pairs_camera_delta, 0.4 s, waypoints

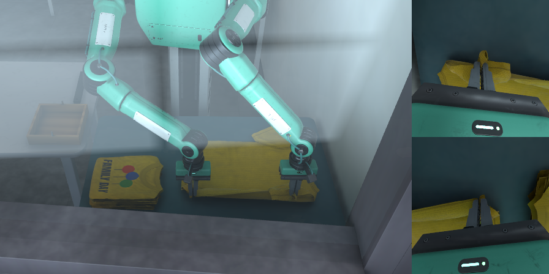R -44 184 1506, -3 78 63, -100 -1 -4, 3. L 287 178 1462, -2 79 62, -100 -1 -3, 4. Base. Camera 1230, 3 -72 -69

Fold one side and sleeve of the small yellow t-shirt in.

R: position x=+0 y=-25 z=+16 rotation rx=-6.2 ry=+0.1 rz=-0.3 grip=-1 | L: position x=-2 y=-49 z=+26 rotation rx=-6.2 ry=-0.2 rz=-0.1 grip=-4 | base forward=+0 left=+0 turn_left=+0.0
